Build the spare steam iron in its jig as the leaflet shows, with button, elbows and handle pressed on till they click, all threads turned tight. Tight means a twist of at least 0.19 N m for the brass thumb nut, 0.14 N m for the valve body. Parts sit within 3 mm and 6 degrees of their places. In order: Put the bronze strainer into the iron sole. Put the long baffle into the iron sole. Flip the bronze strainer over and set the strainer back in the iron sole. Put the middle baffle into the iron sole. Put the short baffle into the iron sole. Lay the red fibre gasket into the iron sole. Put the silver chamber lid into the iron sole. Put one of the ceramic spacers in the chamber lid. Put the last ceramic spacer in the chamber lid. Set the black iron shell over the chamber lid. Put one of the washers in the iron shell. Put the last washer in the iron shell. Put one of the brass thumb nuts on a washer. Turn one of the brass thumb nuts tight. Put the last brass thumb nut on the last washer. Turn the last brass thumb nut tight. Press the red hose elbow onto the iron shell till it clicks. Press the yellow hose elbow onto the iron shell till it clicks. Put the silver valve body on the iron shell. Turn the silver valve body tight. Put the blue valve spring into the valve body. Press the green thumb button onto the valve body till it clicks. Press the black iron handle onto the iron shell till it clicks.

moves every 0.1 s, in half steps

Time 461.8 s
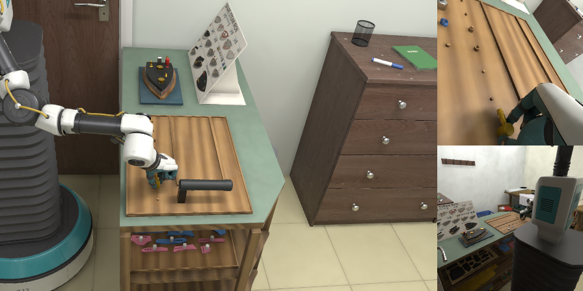C537 R486737505500600500560500580004t515533624i516559625m507544569r491540561l479540555e397679503

Rt501508498i501492498m500500497l500500498
R497494503t501505499i500495499m500500497r499501497l500501498
R497488503m500500497r499501499
R498478501m500500499r499502499
R498464501
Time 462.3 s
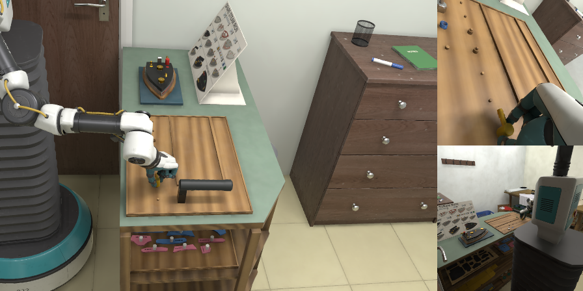C537 R486735505500600500560500580005t515532624i515560626m507544565r490541558l478541553e397678503

R498448501
R498420501i501494498
R500398506t501506498
R502402524498504501500t501507498
R509426550501508502500i501494498m500500499
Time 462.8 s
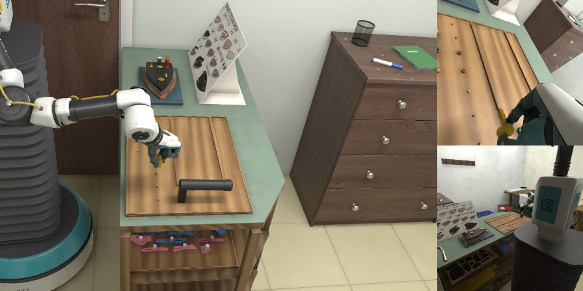C537 R487716508500600500561500579005t515532624i516560625m507544565r490542558l478541553e395674496

R520458582501514502500t501508498i501493498r500501499
R527480606500516500500l500501499
R532494620500518500500i501492498m500500499
R532498620500520500500r500501499
R530498619500520500500
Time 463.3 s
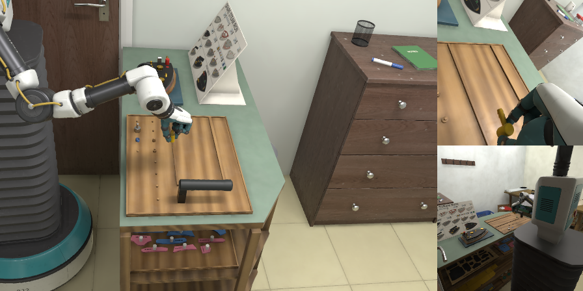C537 R494713534499600500572500569005t515532624i516560626m507545564r490543557l478542552e401683513

R529496617499520498500
R529496620499520498500i501492497m500501499r500500499l500500499
R529496617499520498500
R530496619500518500500
R532496617500518500500t501509498
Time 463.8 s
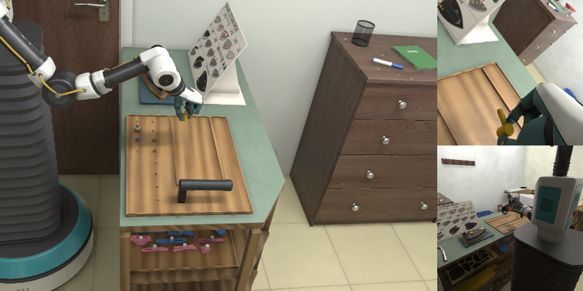C537 R503713564499600501583500556006t515532624i516559625m507546563r490543556l478542551e408688544

R531496616500520500500t501510497i501491497
R527496611499520498500t502511497i502490497
R521496590499514498500t502512496i502489496
R514496562499510498500i502488496
R506496532t501508498i501492498
